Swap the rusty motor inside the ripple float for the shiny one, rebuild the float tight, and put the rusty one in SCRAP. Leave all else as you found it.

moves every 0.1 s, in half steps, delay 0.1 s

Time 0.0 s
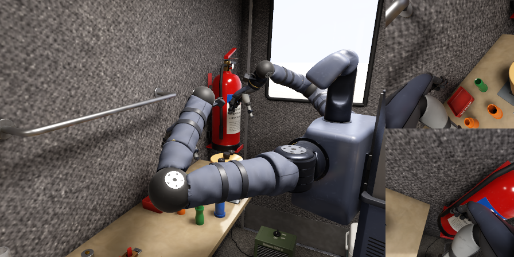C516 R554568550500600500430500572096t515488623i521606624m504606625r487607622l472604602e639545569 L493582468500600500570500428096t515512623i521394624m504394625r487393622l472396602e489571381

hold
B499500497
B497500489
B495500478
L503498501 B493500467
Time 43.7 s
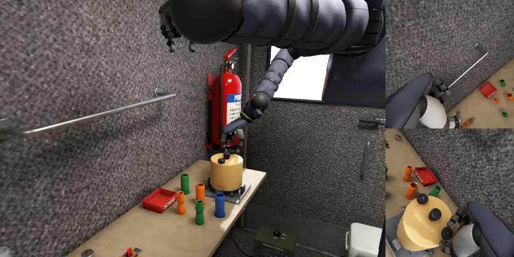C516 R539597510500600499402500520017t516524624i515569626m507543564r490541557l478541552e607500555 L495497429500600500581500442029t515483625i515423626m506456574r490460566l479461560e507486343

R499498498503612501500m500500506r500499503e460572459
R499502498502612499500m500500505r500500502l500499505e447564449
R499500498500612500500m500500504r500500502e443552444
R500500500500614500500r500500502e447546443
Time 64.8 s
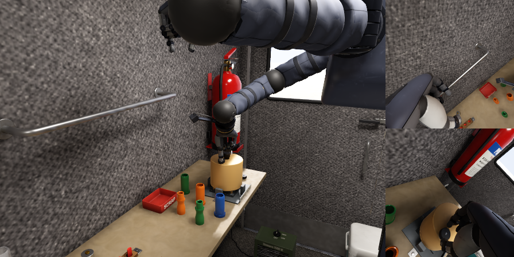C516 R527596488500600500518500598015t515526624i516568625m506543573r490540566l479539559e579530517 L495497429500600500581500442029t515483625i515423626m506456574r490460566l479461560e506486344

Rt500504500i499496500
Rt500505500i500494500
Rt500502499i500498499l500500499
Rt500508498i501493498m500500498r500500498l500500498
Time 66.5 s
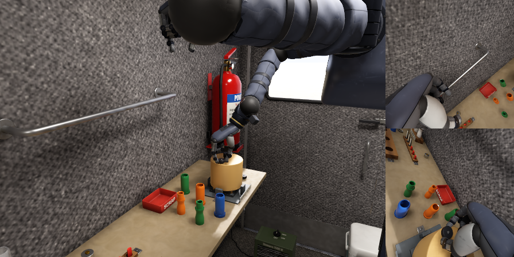C516 R527597488500600501403500476010t516529624i516565625m507544563r490541557l478541552e590502544 L495497430500600500581500442029t515483625i515423626m506456574r490460566l479461560e507486344

R499500503497414499500t501509498i501491498
R499498503499458498500t501500500i500499500m500499501r500499501
R498500501500512500500t500498500i500501500
R499500498500566500500t499497500i500502500e545554541
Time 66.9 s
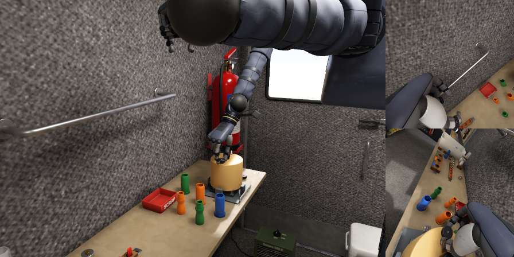C516 R527597488500600500426500433012t516528625i516566626m507544563r490541557l478541551e582487538 L495497429500600500581500442029t515483625i515423626m506456574r490460566l479461560e507486344

R503500501500598500500t500497500i501504500e556586543
R501498502500608500500i500503500
R498498501500612500500e517590494
R497500499500614500500m500500502r500500502l500499501e488578466
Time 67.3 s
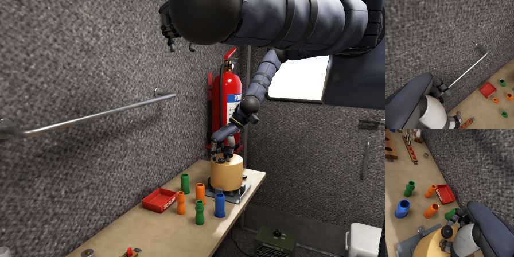C516 R528597489501600500400501497017t516524625i516569626m507543564r491540558l478541551e591503545 L495497430500600500581500442029t515483625i515423626m506456574r490460566l479461560e506486344

R497500499501614502500m500500505l500500503
R497500499503612501500t499500500m500500506r500501504l500499503e464566437
R500500500502612499500i499500500m500500506r500500504l501499506
R499500498502612499500m500500505e464556424
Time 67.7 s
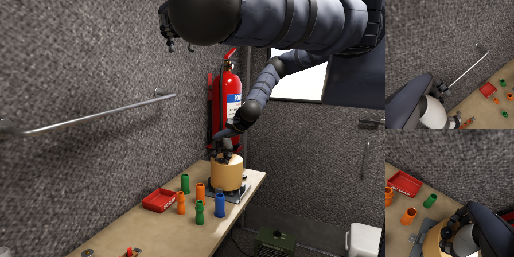C516 R527597489500600500431500572017t515524625i516569626m507543569r491541561l478540554e587518536 L495497429500600500581500442029t515483625i515423626m506456574r490460566l479461560e506486344

R499500498500612500500m500500502
R497498497500612500500m500500502r499500502l500500502e474546422
R499500498502592499500t500506500i500494500m500500502r499500503
R501500497502546499500
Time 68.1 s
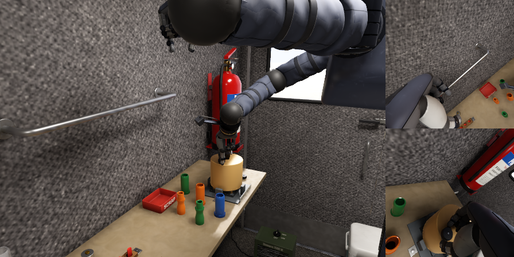C516 R527597488500600499506501600017t515524625i515569626m507543573r490540564l479540559e581530520 L495497429500600500581500442029t515483625i515423626m506456574r490460566l479461560e506486344

R502500499500512500500
R501500502t501504498i501495498
Rt501511497i502488496m500500497r500500498l500500498
Rt502517494i503483494r500500497
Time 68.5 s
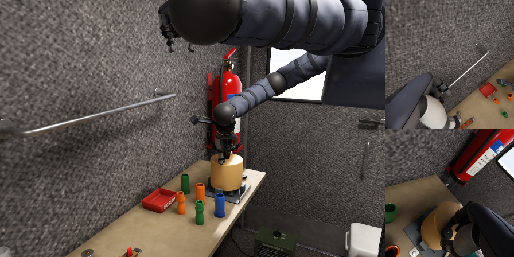C516 R527597488500600500518500598012t515527624i515565625m507543574r490540566l479540559e580532516 L495497429500600500581500442029t515483625i515423626m506456574r490460566l479461560e507486344

Rt501519495m500500497l501500497
Ri502483495m500500497r500500497
Rt501515496i502486496m500500497r500500497l501501498
Rt500510498i501491498m500500497l501500498
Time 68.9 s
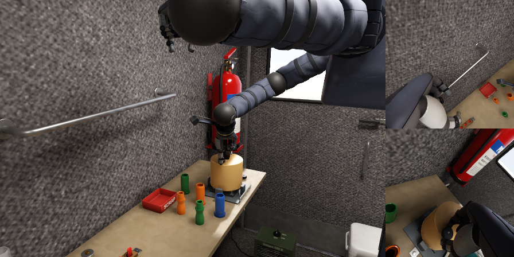C516 R527597488500600500517500598010t515528624i515564625m507543570r490540562l479540556e580532516 L495497429500600500581500442029t515483625i515423626m506456574r490460566l479461560e507486344

Rt500508498i501493498m500500497r500501497l500500498
R501500502500480500500t500507498m500500497l500500498
R501500502500436500500i501493498m500500497r500501497l500500498e509474542
R501500502500402500500l500501498
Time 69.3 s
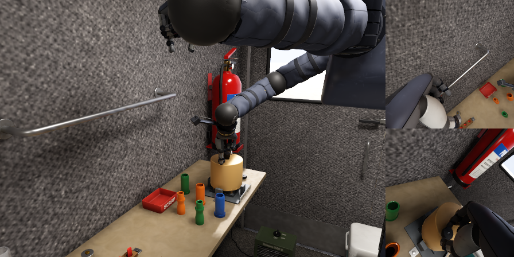C516 R527597488500600500505500600011t515528624i515565625m507543566r490541559l479540554e580532517 L495497429500600500581500442029t515483625i515423626m506456574r490460566l479461560e507486344

R503498501500390500500i501494498m500501498r500501498e523450575
R503500501500388500500t500510498i501493498l500501499
R501500502500388500500t499511497i501491498r500501499l500501499e530440570
R501500502500388500500t499513497i501490498m500501499r500501499
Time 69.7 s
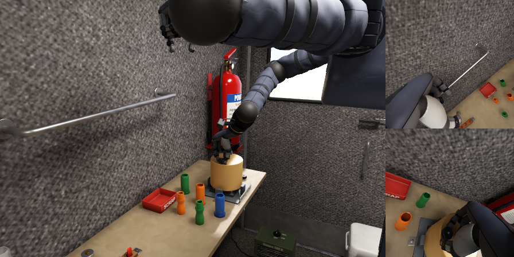C516 R527598488500600500431500573012t516528624i515564625m507544564r490542557l478541552e585522531 L495497429500600500581500442029t515483625i515423626m506456574r490460566l479461560e507486344

R501500502500388500500t499514497i502488497e535434560
R501500502498388501500t499515496i502486496
R501500502498390501500e512422532
R501500502497392499500
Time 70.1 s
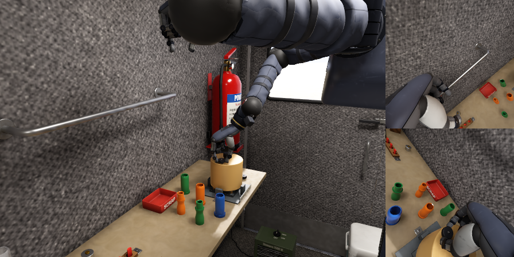C516 R527597488500600501400500498011t517529624i515565625m507545563r490542556l478542551e591508544 L495497429500600500581500442029t515483625i515423626m506456574r490460566l479461560e507486344

R503502501499396498500i503485495e461410480
R501500502498410501500t499510497i502489497
R499498503498448501500t500503499i501496499
R498498501500490500500t501499500i500501500
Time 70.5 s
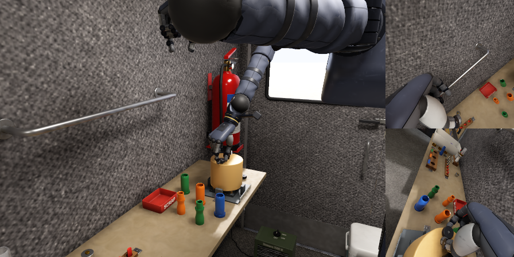C516 R527597488500600500425500434011t516529624i515565625m507545563r490542556l478542551e584490540 L495497429500600500581500442029t515483625i515423626m506456574r490460566l479461560e507485343

R499500498500538500500t500498500i499502500
R502500499498576501500t500497500i500504500e574602556
R501500504500596500500
R498498505500606500500i500502500e545610507
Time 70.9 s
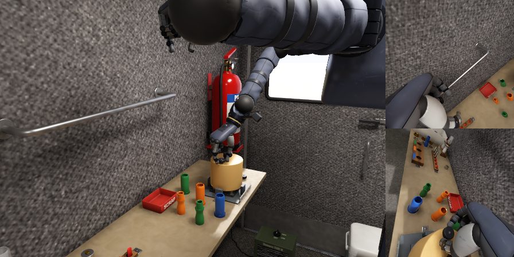C516 R528598488500600500407500464016t517526624i515569625m507545563r490542556l478542551e590498545 L495497429500600500581500442029t515483625i515423626m506456574r490460566l479461560e507486343

R498498501500612500500m500500501r500500501l500500501e511592477
R497498497501614502500m500499502r500499502
R497500497503612501500t499499500m500499505r500500504l501498503e465568440
R499500498502612499500m499498507r500499503l501498505
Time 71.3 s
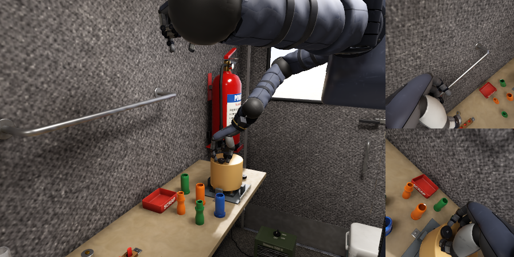C516 R527597488500600499410500544017t517525624i515570625m507544564r490542558l478542552e595519542 L495497429500600500581500442029t515483625i515423626m506456574r490460566l479461560e507486344

R499500498502612499500m499499507r500499507l500499504e458558420
R499500498502612499500m500500502l500500503e457544418
R499500496502612499500m500500502
R499500496502610499500t499501500i500498500m500501503r500500502l501499503e468536418
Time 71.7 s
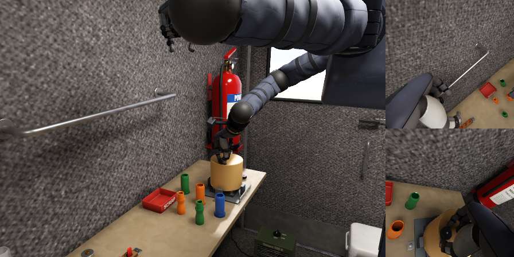C516 R527597489500600500472500596018t516524624i515570625m506543571r490541565l478540557e586530526 L495497430500600500581500442029t515483625i515423626m506456574r490460566l479461560e506486344

R501500496502578499500t499504500i500495500
R499500498500532500500i500495500
R500500500500506500500t500504500i500494500m500500501
Rt500504500i500499500
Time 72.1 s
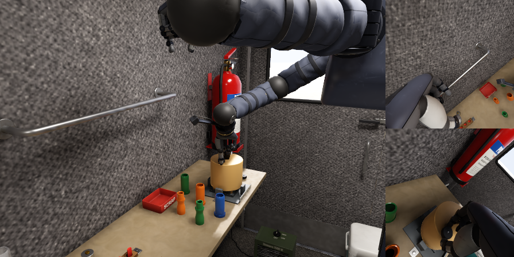C516 R527597488500600500518500598013t515527624i515566626m506544574r490541566l479539560e582536515 L495497429500600500581500442029t515483625i515423626m506456574r490460566l479461560e506486344

R500500500500466500500t501505499i501495499l500500499
R498500501500422500500t501511497i502490497m500500497r500500497l500500498e516472556
R501500502500396500500t501515496i503484495l501500497
R501500502498388501500m500500497r500500497e528450581
